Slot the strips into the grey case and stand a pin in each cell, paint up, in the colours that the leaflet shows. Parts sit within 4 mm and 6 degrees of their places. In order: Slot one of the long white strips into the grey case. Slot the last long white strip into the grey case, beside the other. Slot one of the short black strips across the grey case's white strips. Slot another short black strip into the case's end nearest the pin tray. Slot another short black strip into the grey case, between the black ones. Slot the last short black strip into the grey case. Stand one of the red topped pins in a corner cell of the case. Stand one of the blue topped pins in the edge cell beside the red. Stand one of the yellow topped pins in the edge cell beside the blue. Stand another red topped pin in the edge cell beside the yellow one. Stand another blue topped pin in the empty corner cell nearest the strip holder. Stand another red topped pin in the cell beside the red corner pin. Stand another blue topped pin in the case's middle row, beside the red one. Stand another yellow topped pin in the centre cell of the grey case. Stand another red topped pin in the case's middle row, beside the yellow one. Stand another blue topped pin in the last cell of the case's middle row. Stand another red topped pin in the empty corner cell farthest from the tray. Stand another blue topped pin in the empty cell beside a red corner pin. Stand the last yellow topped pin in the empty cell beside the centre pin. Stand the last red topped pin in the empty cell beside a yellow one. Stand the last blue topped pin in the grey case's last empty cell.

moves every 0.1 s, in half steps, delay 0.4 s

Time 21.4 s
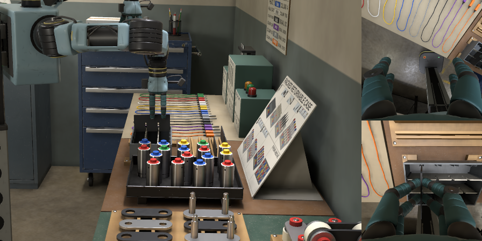C515 R484626724501600500503500400000t519493630i519506630m481506631r481492631e477552651 L454569808500600500544500410112t519566631i519434631m481434631r481566631e384526835

R498510499
hold
hold
hold
R498500499501500498500t500505498i500491496m500490496r500510496
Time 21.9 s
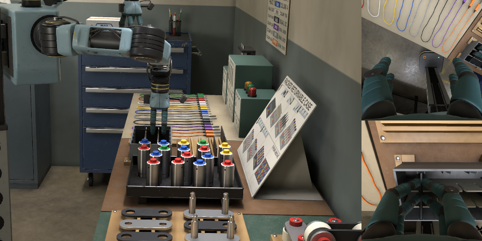C515 R485638724498600500503500400000t519493630i519506630m481506631r481492631e478555653 L455569808500600500544500410112t519566631i519434631m481434631r481566631e384526835

R498502499501500496500t500499500i500499500m500501500r500500501
Rt500498500i500502500m500502500r500498500
Rt500496500i500504500m500504500r500496500
R499500498t500492500i500509500m500510500r500492499
R499492498i500509500
R498468499
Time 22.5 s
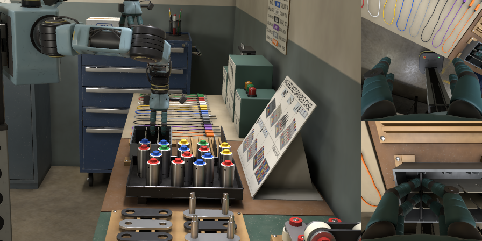C515 R485638724499600500503500400000t519491630i519507631m481507631r481491632e478555653 L454569808500600500544500410112t519566631i519434631m481434631r481566631e384526835

R501442498498502499500t500499501i500503500r500498500
R512420489498514499500
R528416477500528500500
R550442456500550500500
R569478441500570500500
